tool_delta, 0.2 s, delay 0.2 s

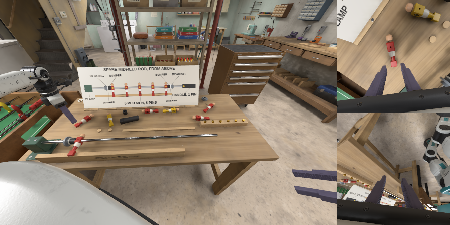R 408 394 117, -59 71 39, -55 0 -84, 46. L -546 450 449, 0 100 0, 78 0 -63, 42. Base. Head 25 42. Camera 1352, 0 67 74, 100 0 0

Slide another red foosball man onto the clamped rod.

R500500500 L499501510500500498500 B500500500 E500500
